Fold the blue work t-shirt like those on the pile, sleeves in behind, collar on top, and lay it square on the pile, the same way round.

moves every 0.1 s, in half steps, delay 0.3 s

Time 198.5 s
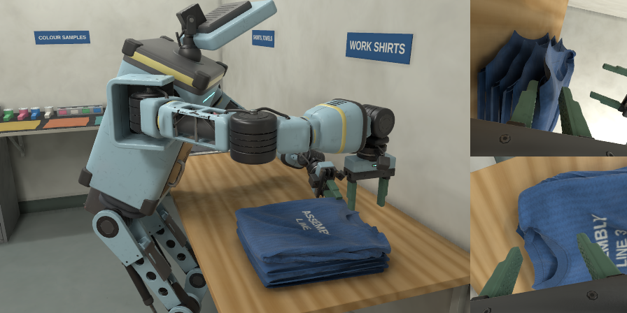C517 R586609487500600500403500475070e515554456 L582625535523534409509406467028e531604652

L492498535
L491498539
L488494543
L488490543
L490482545
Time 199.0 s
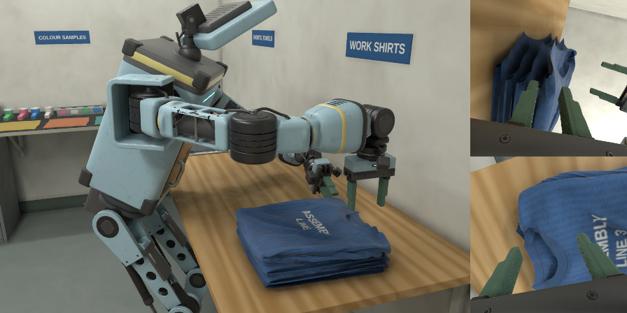C517 R586609487500600500403500475070e515554456 L580625544523534409509406467028e528604660

L490476543500502500503
L491474529504504499500
L495476513511508496505
L497476505513510495500
L495476505515512495504
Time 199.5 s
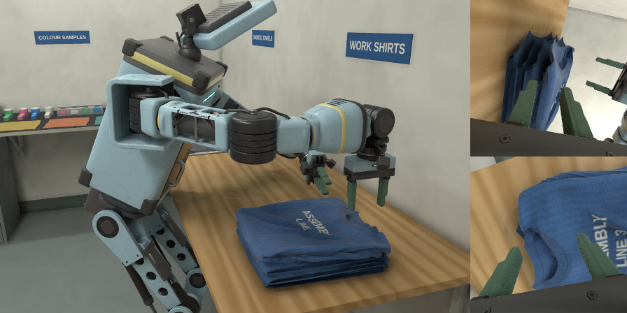C517 R586609487500600500403500475070e515554456 L577620555522535409508406466031e526600671

L492472506515514495500
L492470506518514494505
L492470506520516494500
L491468504520516494506
L487466501522518495500
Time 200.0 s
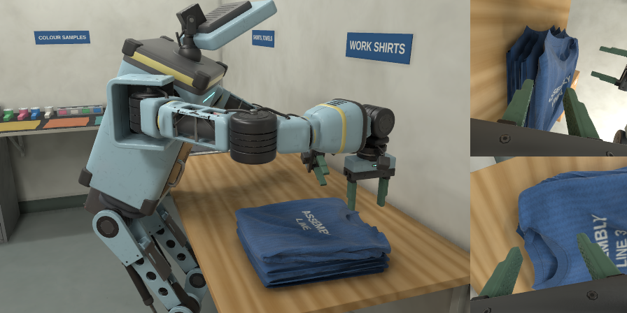C517 R586609487500600500403500475070e515554456 L575613556515547413499412452044e531592672

L485466501522518493506
L485464501522518493500
L484464498524518493506
L482464496526520492500
L481466494526520492507
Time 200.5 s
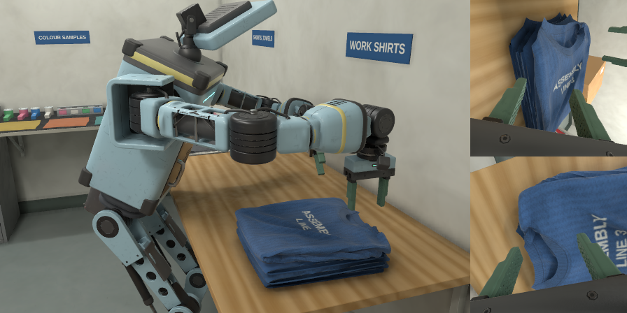C517 R586609487500600500403500475070e515554456 L572604557505563423485424437056e538582669

L479466491524520493500
L478466489524520493506
L476466487526520494500
L477468485526520492506
L475470482525520491500
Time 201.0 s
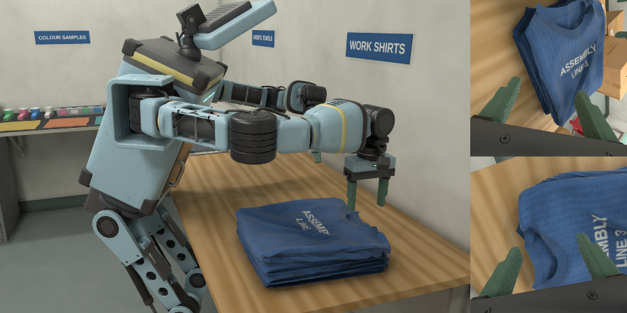C517 R586609487500600500403500475070e515554456 L567594555497579439468442425075e546570660

L474470480525520491506
L472470479524520493500
L472472477524518493506
L473474475524518493500
L473476473522518493505
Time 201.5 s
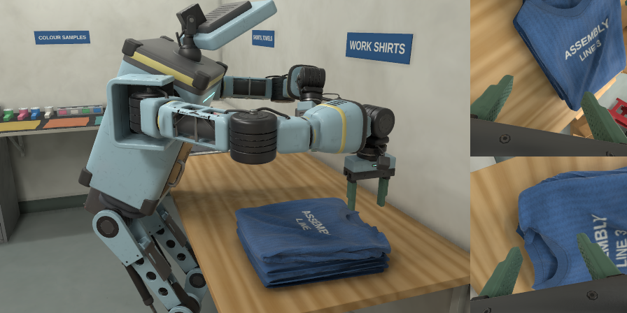C517 R586609487500600500403500475070e515554456 L560586551494592461450463421087e551557645

L473476473520518492500
L473478473520516494505
L473480473520514494500
L474482472520514494504
L475484474518514494500
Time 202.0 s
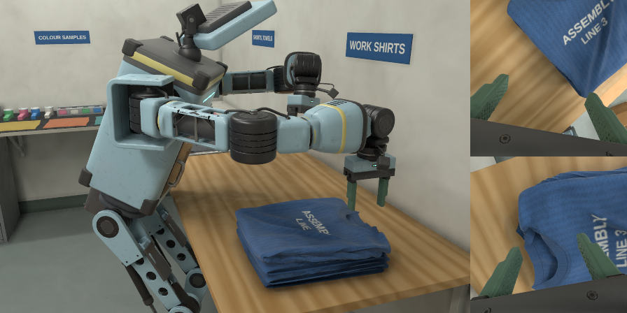C517 R586609487500600500403500475070e515554456 L553579544496598481436483425103e551546628

L477486474515514495503
L479488477513512497500
L482488482511508496500e483464465
L490494490507504497500
hold
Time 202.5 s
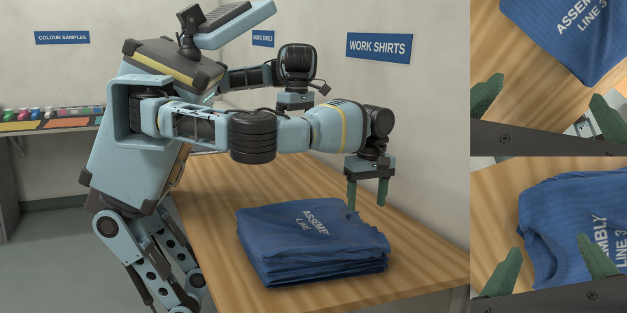C517 R586609487500600500403500475070e515554456 L546575537499600497427497432110e547539613

L500500500
hold
R500500500500502500497
R502506500500506500500
R507514504500510500500
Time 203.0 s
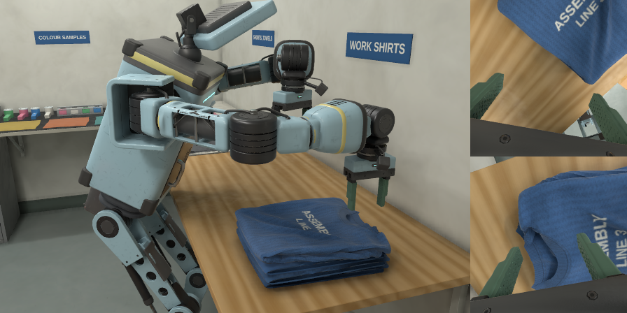C517 R586609487500600500403500475070e515554456 L545574535500600500426500433110e546535610

R511520505500516500500
R511522505500518500494
R513524505500520500500
R515526505500522500497
R515526505500524500500
